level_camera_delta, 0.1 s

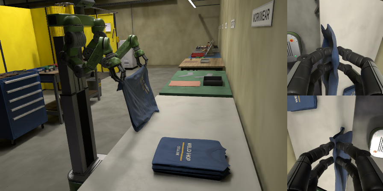R -161 284 1384, 37 92 -10, -89 38 24, 0, tips 19 -8 147, 18 9 148, -18 8 148, -18 -8 148. L -7 285 1949, 37 92 -10, 89 -38 -24, 1, tips 19 8 145, 18 -8 144, -18 -10 145, -18 8 144. Base. Camera 1448, -1 28 96, 100 5 0

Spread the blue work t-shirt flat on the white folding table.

R503501499500500500499t499526484i500461474m500462474r500538474 L503501499500500500499t499480489i500528483m500530482r500472483 B466500501
